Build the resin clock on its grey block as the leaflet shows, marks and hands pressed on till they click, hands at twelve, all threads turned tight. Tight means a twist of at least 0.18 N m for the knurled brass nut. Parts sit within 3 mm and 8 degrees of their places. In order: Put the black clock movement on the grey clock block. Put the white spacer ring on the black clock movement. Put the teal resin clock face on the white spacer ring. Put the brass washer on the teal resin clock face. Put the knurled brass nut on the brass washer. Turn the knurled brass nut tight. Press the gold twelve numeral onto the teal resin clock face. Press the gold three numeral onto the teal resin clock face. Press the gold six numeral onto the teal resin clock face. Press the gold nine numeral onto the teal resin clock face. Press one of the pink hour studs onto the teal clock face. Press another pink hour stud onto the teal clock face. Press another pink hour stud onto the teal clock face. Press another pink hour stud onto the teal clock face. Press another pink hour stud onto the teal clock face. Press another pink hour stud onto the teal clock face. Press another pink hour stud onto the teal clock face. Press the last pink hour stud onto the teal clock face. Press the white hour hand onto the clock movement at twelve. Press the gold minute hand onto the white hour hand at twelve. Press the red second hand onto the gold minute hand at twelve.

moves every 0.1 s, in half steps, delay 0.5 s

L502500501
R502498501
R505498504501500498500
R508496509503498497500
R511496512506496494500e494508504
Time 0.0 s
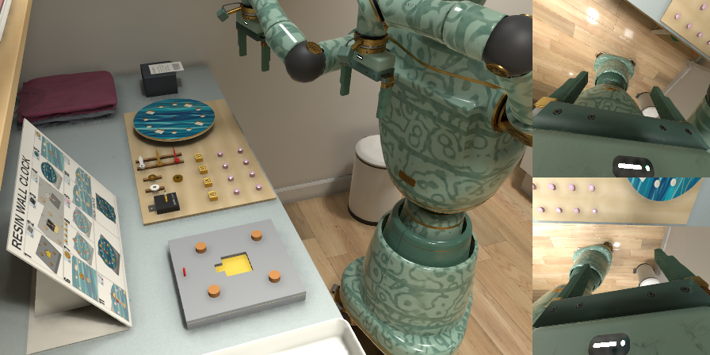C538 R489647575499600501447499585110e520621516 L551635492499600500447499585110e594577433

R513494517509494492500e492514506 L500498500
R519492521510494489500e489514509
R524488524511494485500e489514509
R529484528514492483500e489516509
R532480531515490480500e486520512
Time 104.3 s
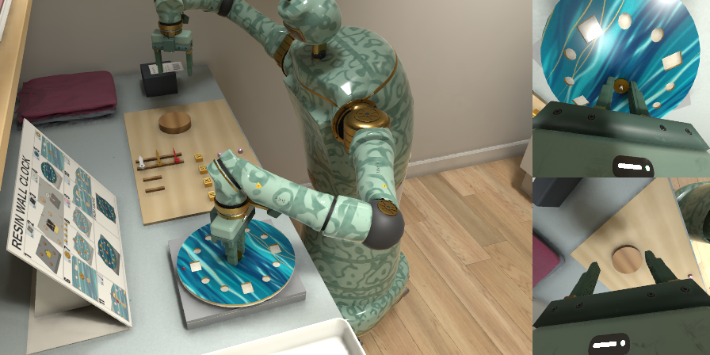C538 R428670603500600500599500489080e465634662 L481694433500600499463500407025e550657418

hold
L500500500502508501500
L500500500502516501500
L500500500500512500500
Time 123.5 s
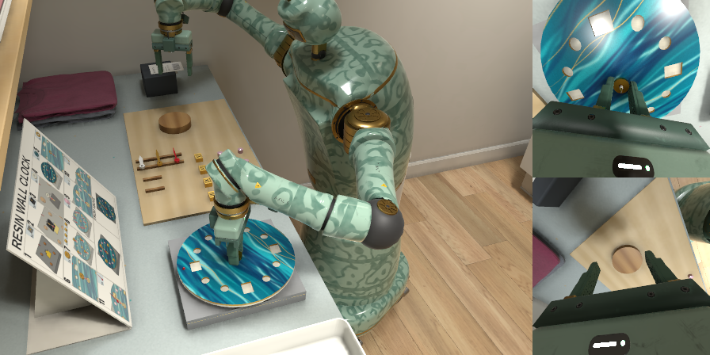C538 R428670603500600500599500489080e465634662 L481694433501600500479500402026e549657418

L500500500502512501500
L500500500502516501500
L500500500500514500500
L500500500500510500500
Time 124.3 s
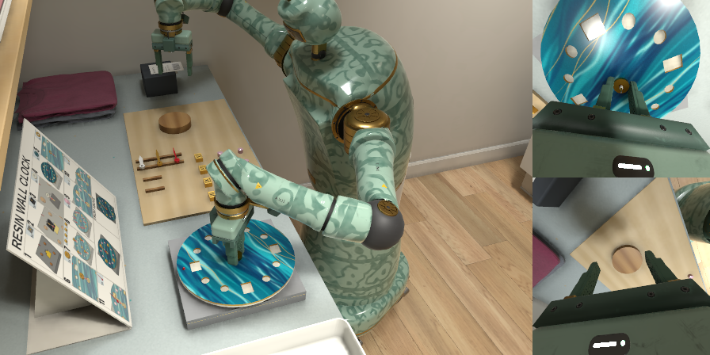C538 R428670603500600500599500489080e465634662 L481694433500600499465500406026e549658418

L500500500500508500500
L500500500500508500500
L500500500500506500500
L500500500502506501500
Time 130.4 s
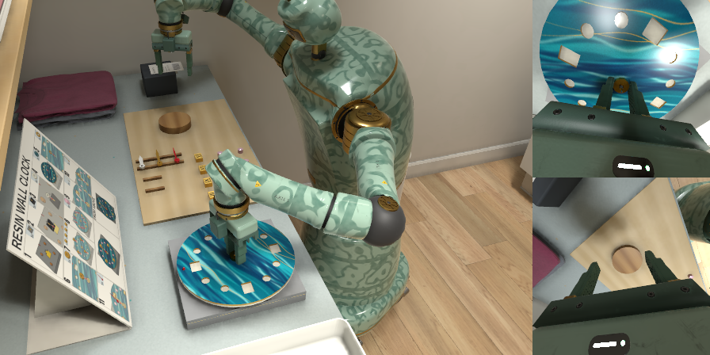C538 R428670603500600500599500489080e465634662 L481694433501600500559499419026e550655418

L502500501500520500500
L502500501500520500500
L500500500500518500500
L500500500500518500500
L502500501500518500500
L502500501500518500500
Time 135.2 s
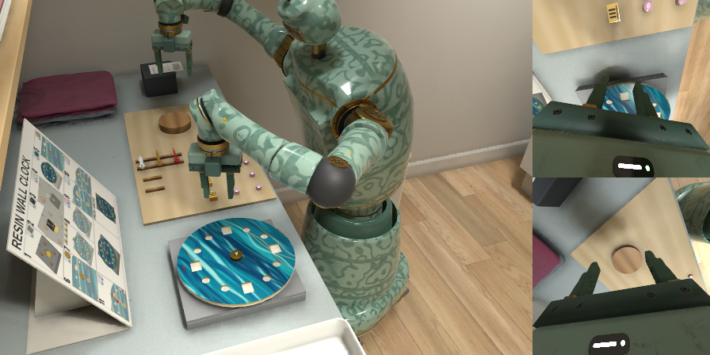C538 R428670603500600500599500489080e465634662 L469682475500600500600500508044e522635429

L475498583502414501500e460450574
L475498585502414501500
L475500580501414503500
L478506575499414502500e471470575
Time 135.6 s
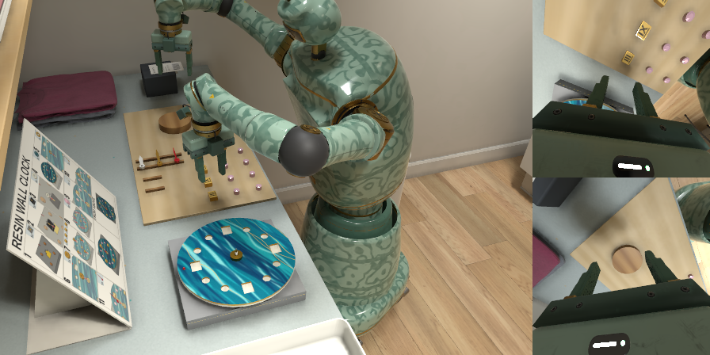C538 R428671603500600500599500489080e465634662 L464682493500600500574500568044e511625441

L482524563500428500500e464500558
L485550551500452500500
L490562533502474501500
L496556514
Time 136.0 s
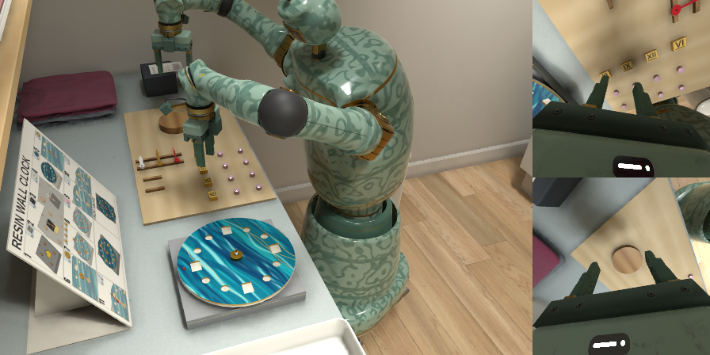C538 R428671603500600500599500489080e465634662 L459682509500600500526500597044e504616453

L502540504
L503518499
hold
hold
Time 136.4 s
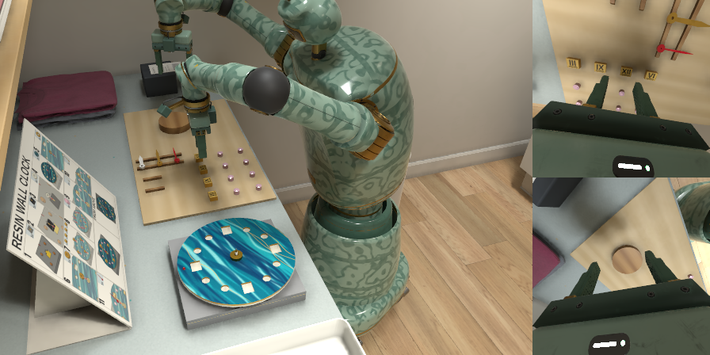C538 R428671603500600500599500489080e465634662 L455689523501600499473501596044e497615468

hold
hold
L500512500
L502522501
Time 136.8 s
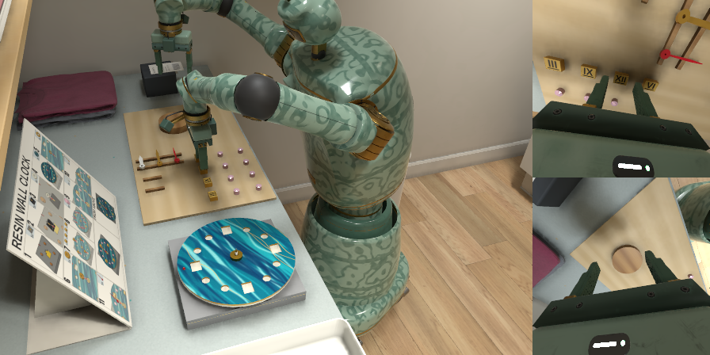C538 R428671603500600500599500489080e465634662 L454697525500600500469500595044e494619469

L503526499
L503522499
hold
L500502500
hold
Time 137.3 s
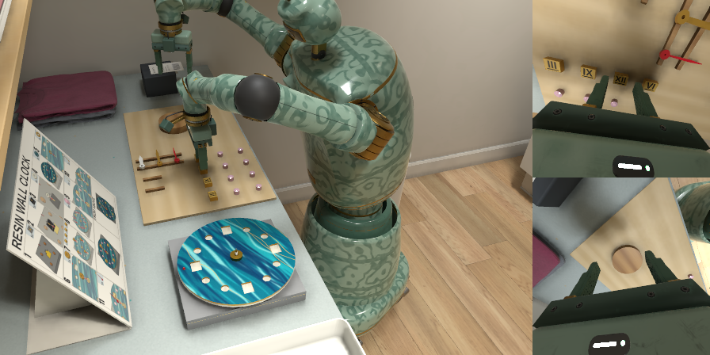C538 R428670603500600500599500489080e465634662 L454698525500600500470500595044e493619468

hold
L503500499500500500460
L503498499500500500460
L502498501500500500461
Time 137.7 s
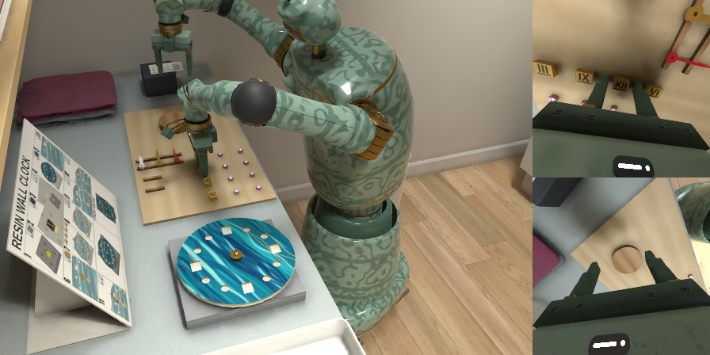C538 R428671603500600500599500489080e465634662 L454703525500600500470500595044e492622468

hold
L500494500
L500470500
L501442498
L503418488
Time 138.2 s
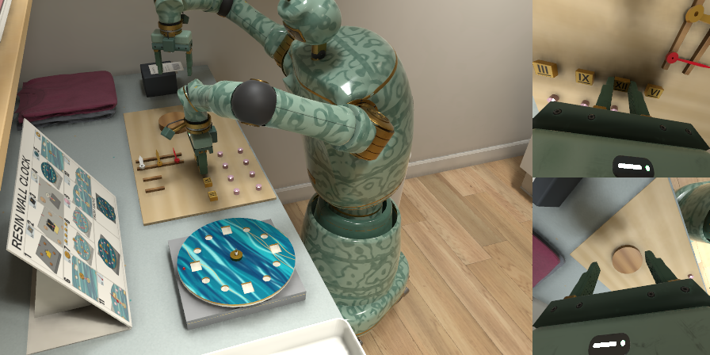C538 R428671603500600500599500489080e465634662 L454703525500600500470500595025e492622468

L504412470
L505434438
L508466410
L511488396
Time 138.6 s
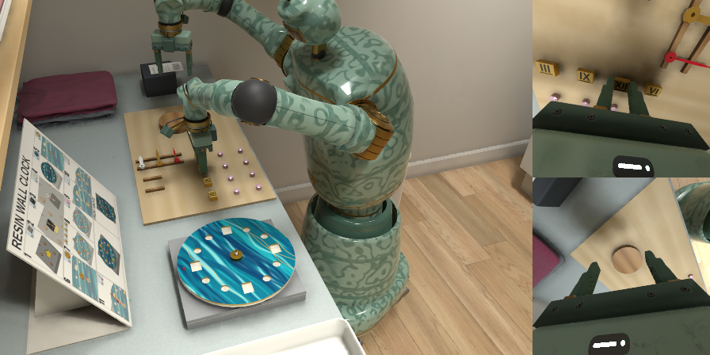C538 R428671603500600500599500489080e465634662 L454699525500600500470500595025e494619468

L511496393
L510500395
L510502395
L509500392498502499500
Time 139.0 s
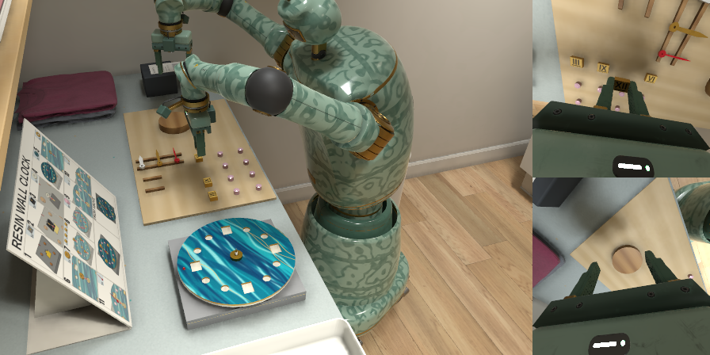C538 R428670604500600500599500489080e465634662 L455684518499600500470499595025e500613463

L510500390
L511502393
L510502395
L508500394
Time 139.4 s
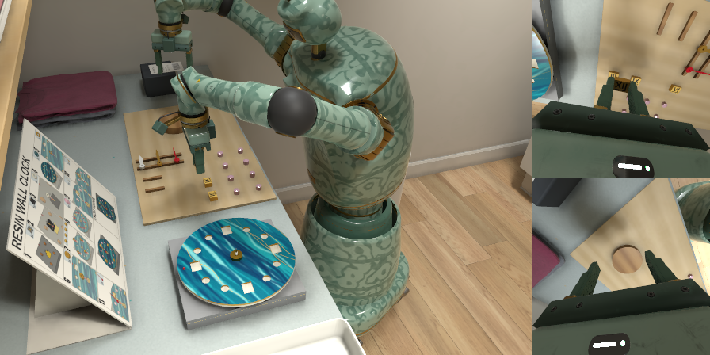C538 R428671603500600500599500489080e465634662 L456682495500600501470499595025e511616447

L509500392e535534467
L509500392500500500500e533534471
L510504395e527530476
L509508397498500499500
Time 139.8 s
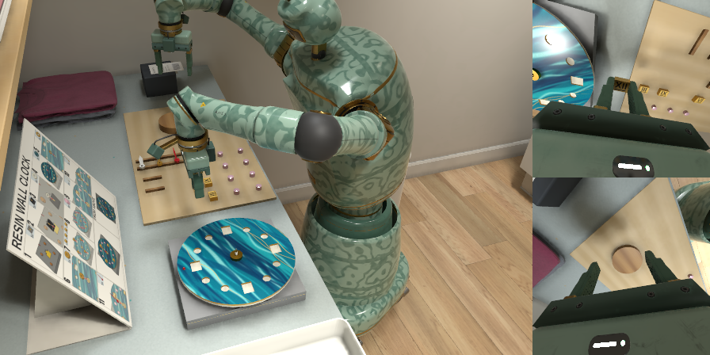C538 R428671603500600500599500489080e465634662 L458682471500600500470500596025e521622435

L509516404
L507532435
L505542468
L501526491
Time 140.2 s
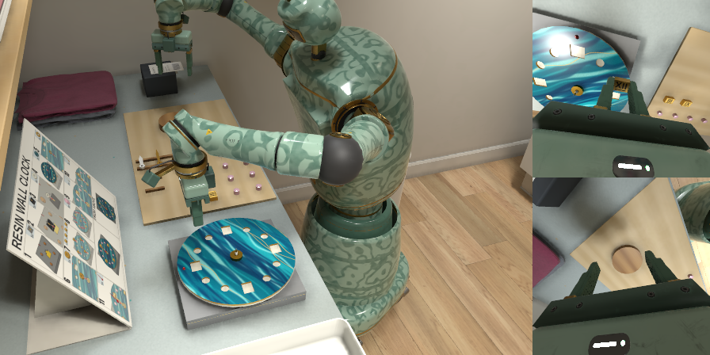C538 R428671603500600500599500489080e465634662 L460682445500600501470499595025e531630426

L501508498
hold
hold
L499504502
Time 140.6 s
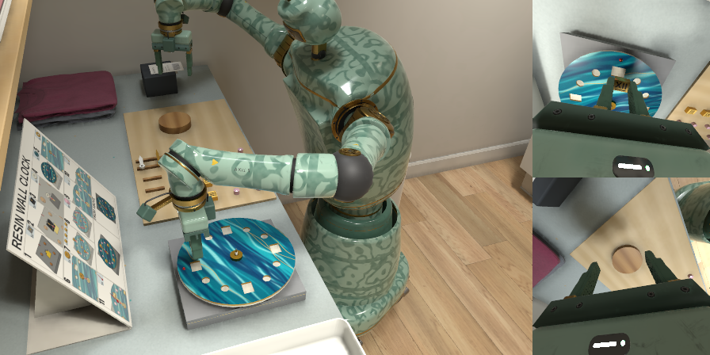C538 R428671603500600500599500489080e465634662 L461686429500600501470500595025e534635424

L497510501500498500500
L497510501
L497506501
L500506500
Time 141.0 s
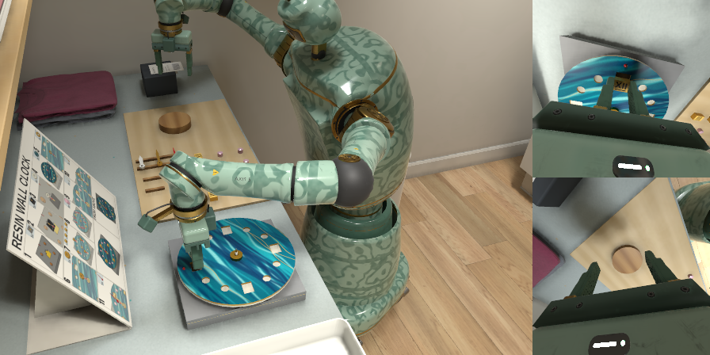C538 R428670603500600500599500489080e465634662 L461690427500600500470500595025e534636424

L500508500
L502510501
L502510501
L502514501
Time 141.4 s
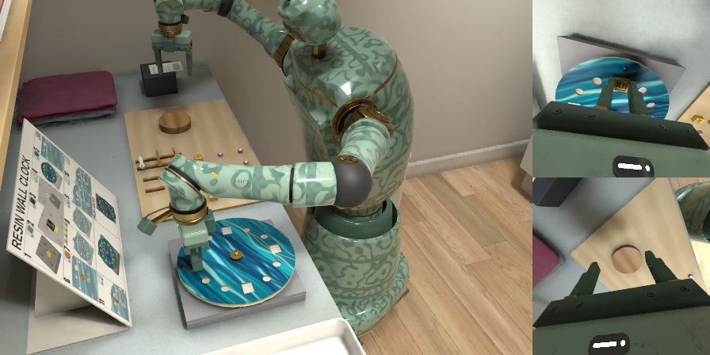C538 R428671603500600500599500489080e465634662 L461692427500600500469500595025e533637424

L503518499
hold
hold
L503508499
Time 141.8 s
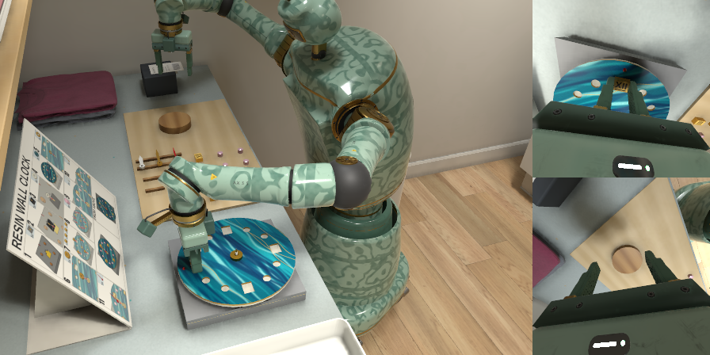C538 R428670603500600500599500489080e465634662 L460693427500600499469500595025e533638424

L502502501
L502500501
L502500501500500500513
hold
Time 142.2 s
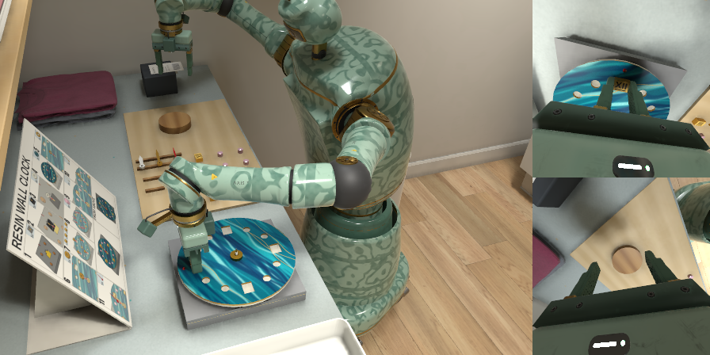C538 R428671604500600500599500489080e465634662 L460693427500600499469501595025e533638424

hold
hold
L502494501
L501472503
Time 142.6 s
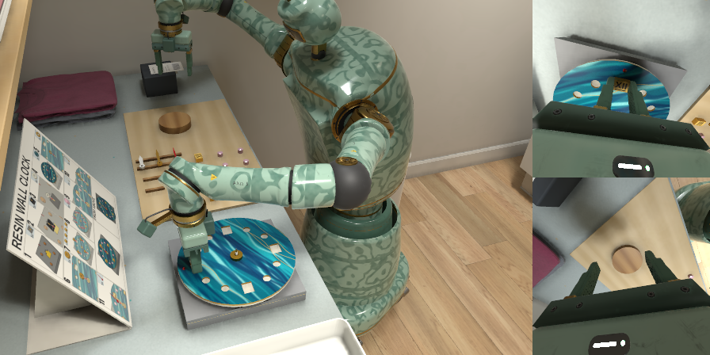C538 R428671603500600500599500489080e465634662 L460693427500600499469501595027e533638424

L501452510500500500506
L502448540
L503458571
L504474590
L504490597e487472515
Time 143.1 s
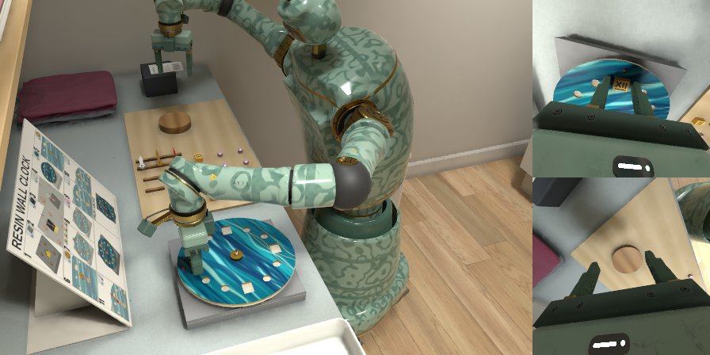C538 R428670603500600500599500489080e465634662 L460691428500600500469500595038e533637424

L506498598
L505500600
L505498600
L505498600
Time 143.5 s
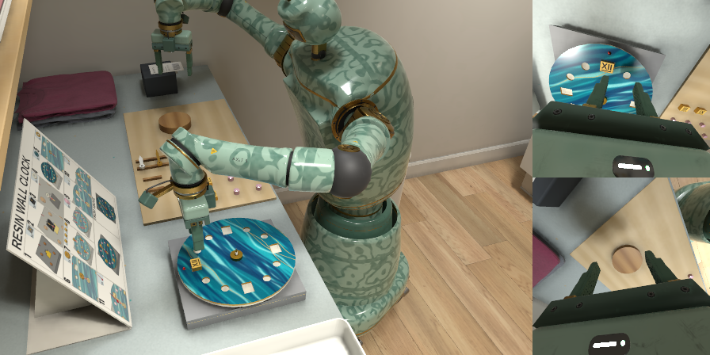C538 R428670603500600500599500489080e465634662 L461683438500600499469501595044e533632425

L505500600
L505500600
L504502597
L504512594
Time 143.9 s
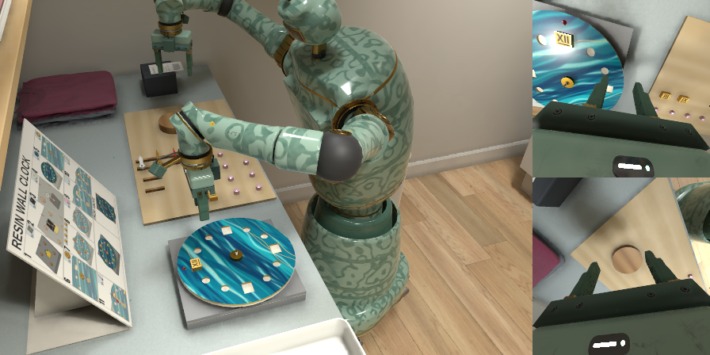C538 R428671603500600500599500489080e465634662 L462682463500600499469501595044e527625430

L503540575
L502564552
L504566525
L502550508
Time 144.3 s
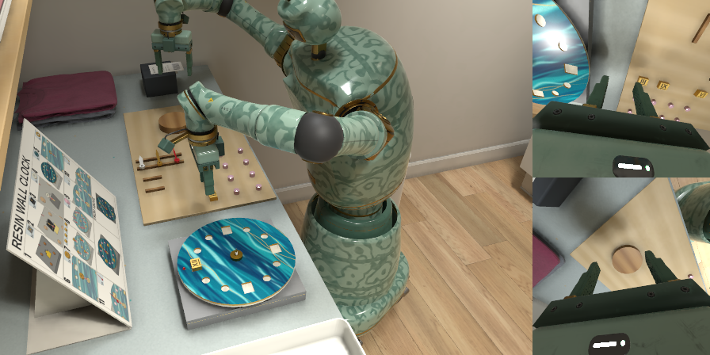C538 R428671603500600500599500489080e465634662 L463682482500600499469501595044e521621436

L502528501
hold
hold
hold
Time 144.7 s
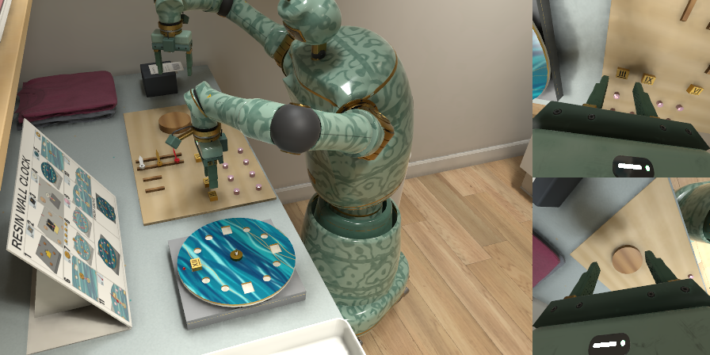C538 R428671603500600500599500489080e465634662 L463692496501600499470501595044e511621443

hold
L500510500
L498522499
L499524497
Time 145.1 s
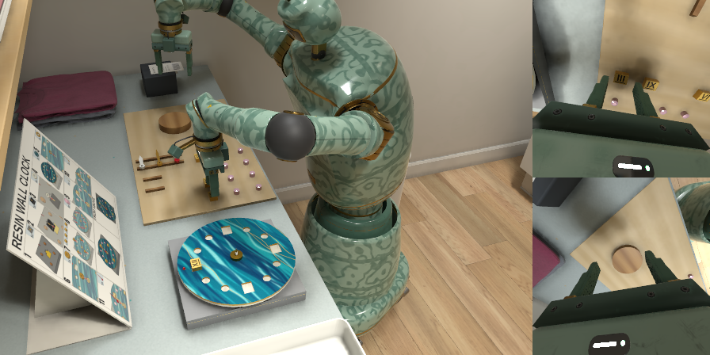C538 R428670603500600500599500489080e465634662 L464697497500600500470500595044e509625442

L501520498
L500512500
hold
hold
hold
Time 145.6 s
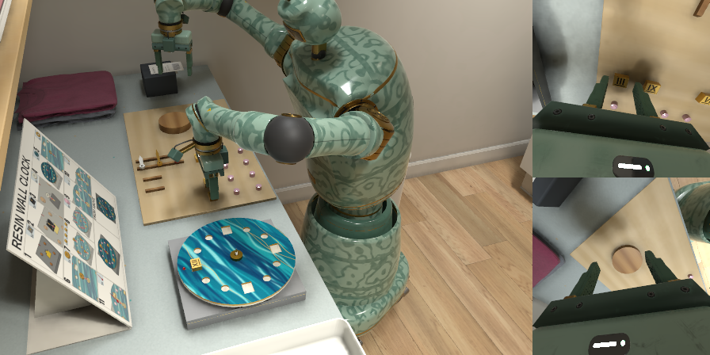C538 R428671603500600500599500489080e465634662 L463701496500600500470500595044e508627442

hold
hold
L503498499
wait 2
L500498500
hold
L502498501500500500460
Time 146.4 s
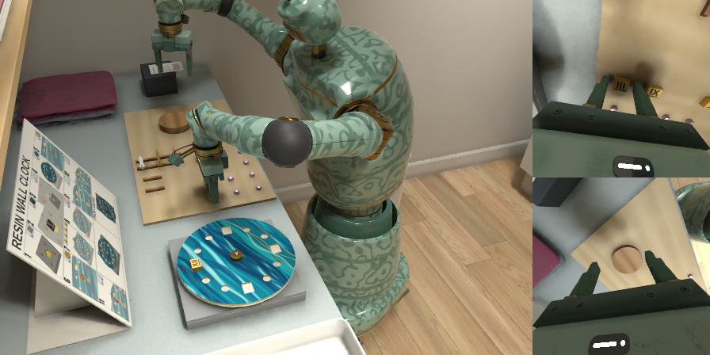C538 R428671603500600500599500489080e465634662 L463703496500600500470500595044e507628442

L502498501500500500460
L502498501500500500465
hold
L500496500
L500474500
L501448498
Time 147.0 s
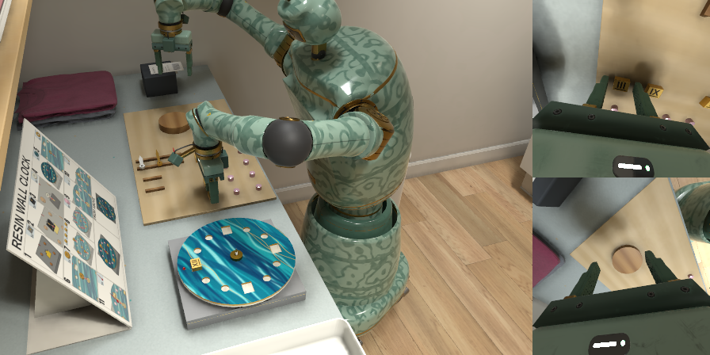C538 R428671603500600500599500489080e465634662 L463703496500600500470500595025e508628442

L504426493
L507418483
L514430455
L522456430
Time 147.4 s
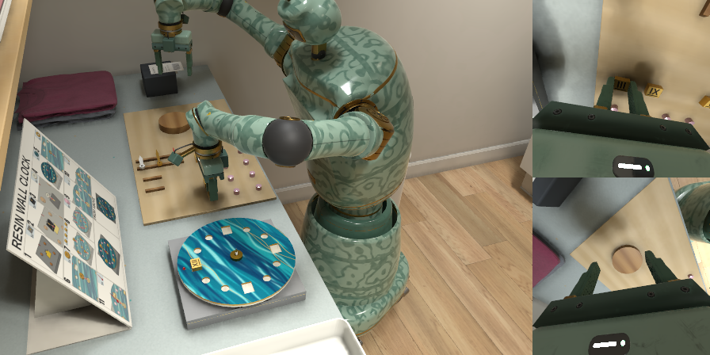C538 R428671603500600500599500489080e465634662 L463702496500600500470500595025e508628442

L527480412
L529494409
L530500407
L530502407
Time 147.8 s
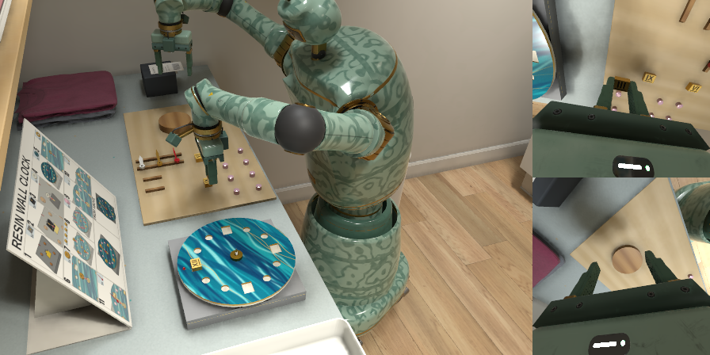C538 R428671603500600500599500489080e465634662 L464686493500600500470500595025e513621442

L527514412
L525526420e549548466
L517536450e525546477
L508540477e509528489
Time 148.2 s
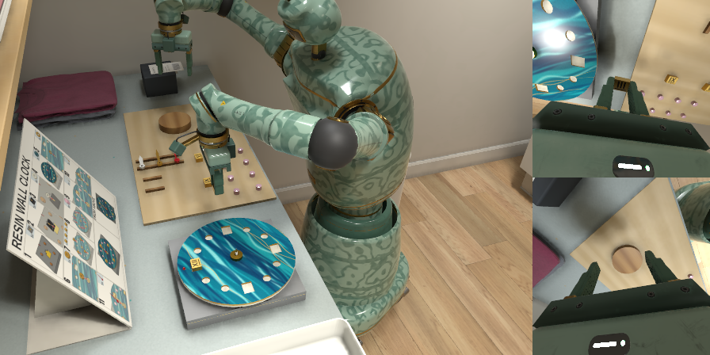C538 R428671603500600500599500489080e465634662 L470682472500600500469499595025e530624430

L503526495e503514495
hold
hold
hold
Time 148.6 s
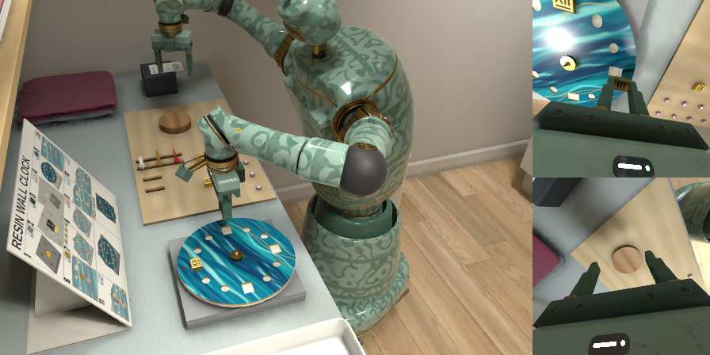C538 R428670603500600500599500489080e465634662 L475687456500600500469500595025e540633423

L498504499
L498510496
L498510496
L498506499
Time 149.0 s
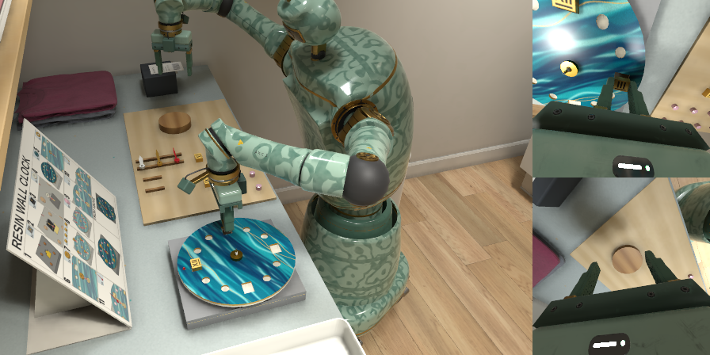C538 R428671603500600500599500489080e465634662 L475690455500600499469501595025e540635422

L500506500
L502508501
L502510501
L502512501
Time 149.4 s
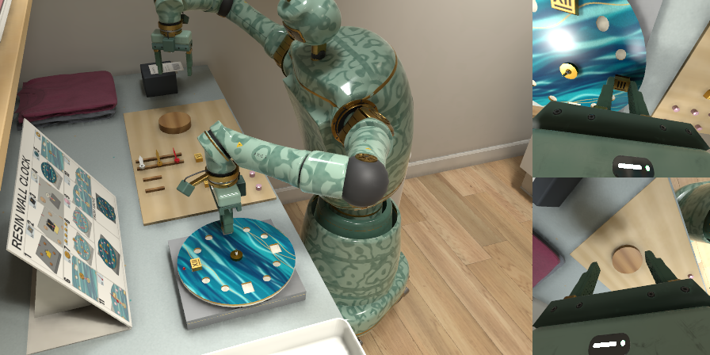C538 R428671603500600500599500489080e465634662 L475692454500600500469501595025e540635422

L502516501
L500518500
L501518498
hold
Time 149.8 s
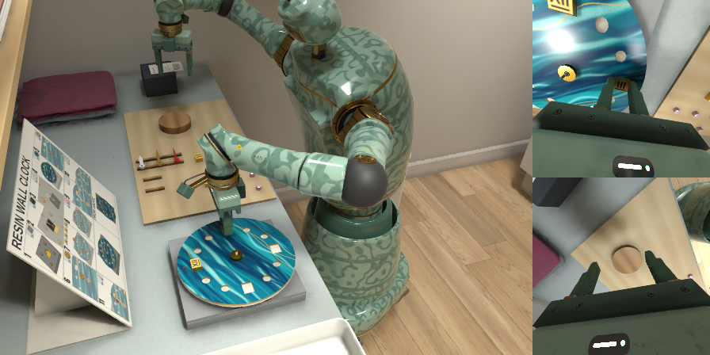C538 R428670603500600500599500489080e465634662 L475693454500600499469501595025e540636422

hold
L501508498
L501502498
L500500500
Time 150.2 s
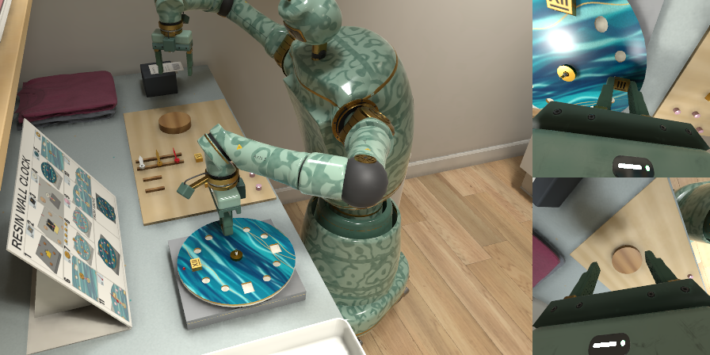C538 R428670604499600500599501489080e465634662 L475693455500600499469501595025e539636422

L500500500500500500513
hold
hold
hold
L502494501
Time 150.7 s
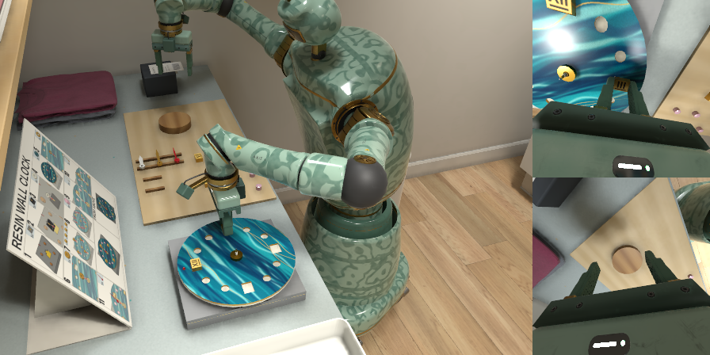C538 R428671603500600500599500489080e465634662 L475693455500600500469500595025e540636422

L500470504
L496446514499500502506
L487448546
L477462577
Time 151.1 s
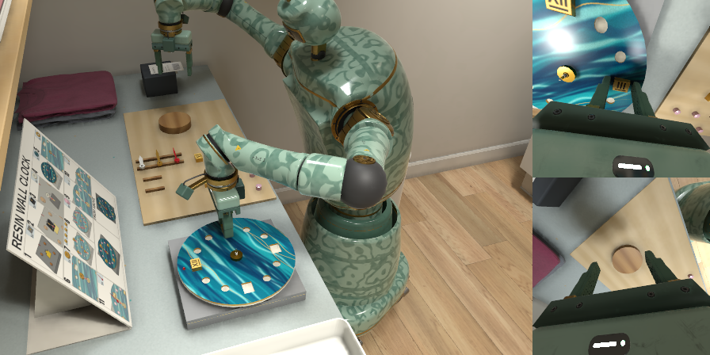C538 R428670603500600500599500489080e465634662 L474693454500600500469500595038e539636422

L471480594
L470492600
L469498602
L469500602
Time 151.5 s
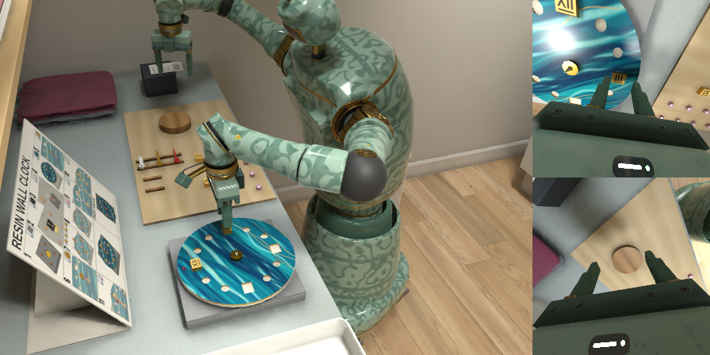C538 R428670603500600500599500489080e465634662 L474686457499600499469500595044e539633423

L469500602
L469500602
L469500602
L469500602
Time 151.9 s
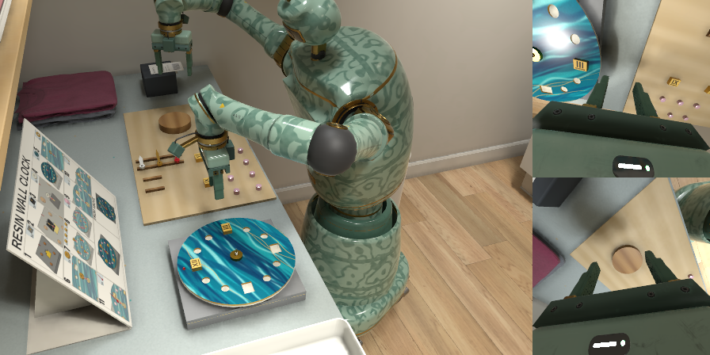C538 R428670603500600500599500489080e465634662 L468682478500600499469501595044e526625431

L469500602
L469500602
L469500602501500503500
L469508598
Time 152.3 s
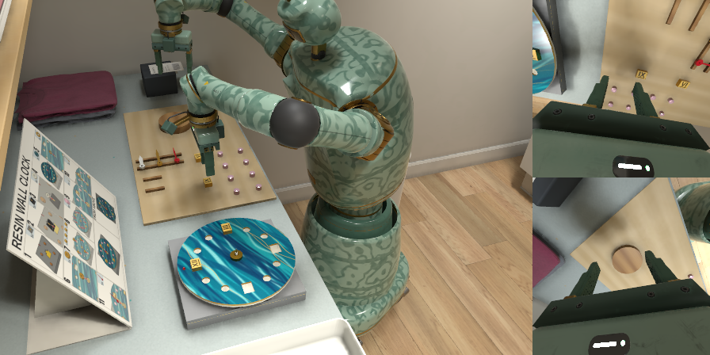C538 R428670603500600500599500489080e465634662 L461682500501600499470501595044e511619445

L475536580
L481564561
L490568533
L497554510
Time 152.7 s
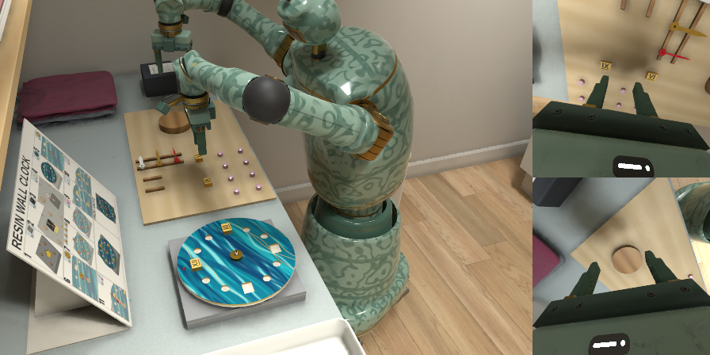C538 R428670603500600500599500489080e465634662 L454682523501600499470501595044e498617462

L501530498
hold
L500500500
hold
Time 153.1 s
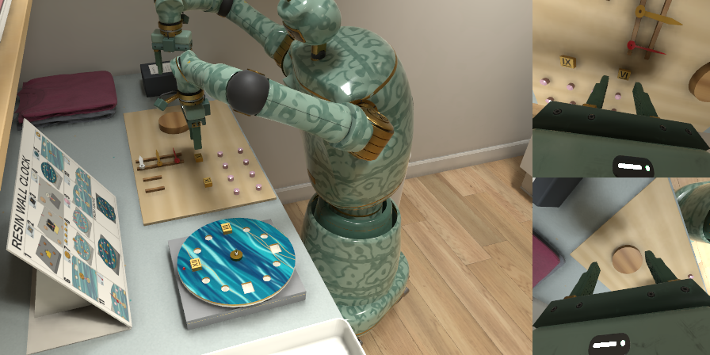C538 R428671603500600500599500489080e465634662 L449694539501600499470501595044e488623479

L502502501
L502510501
L504520500500498500500
L504524500
L503520502
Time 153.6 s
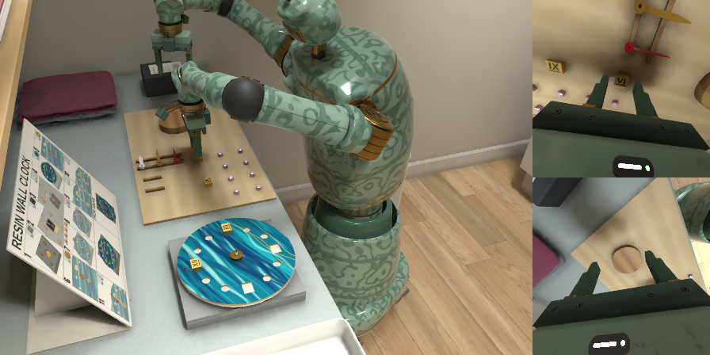C538 R428670603500600500599500489080e465634662 L449697539500600500470500595044e487625479

L503510502
hold
hold
hold
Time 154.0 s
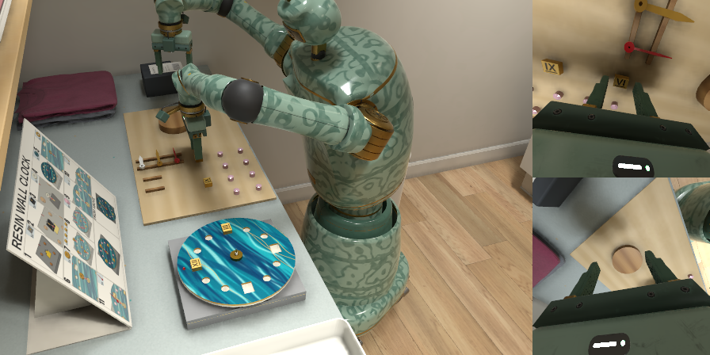C538 R428671603500600500599500489080e465634662 L450700539500600500469500595044e486627479

L500500500500500500460
L500500500500500500460
L502498501500500500474
hold
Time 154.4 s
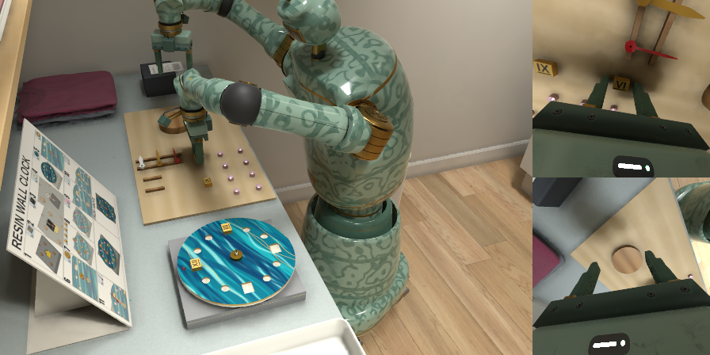C538 R428671603500600500599500489080e465634662 L450703539500600500469500595044e486628479

L500482500
L500454500
L505428491
L514410480
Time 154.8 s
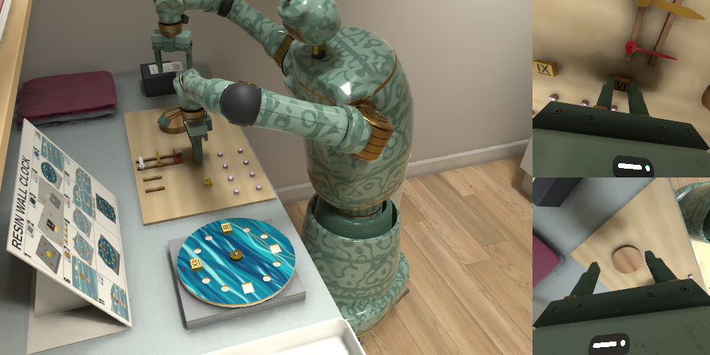C538 R428671603500600500599500489080e465634662 L450703539500600500469500595025e486628479

L526422459
L540452431
L549480411e551476419
L553494404
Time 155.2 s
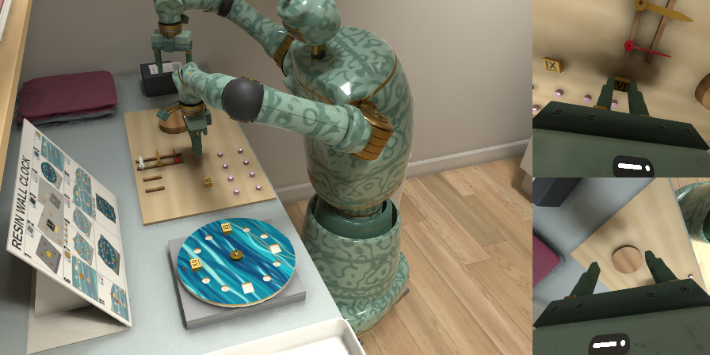C538 R428671603500600500599500489080e465634662 L450696539500600500469500595025e487626479

L554498406
L555500405
L555500405499500497500
L555500405
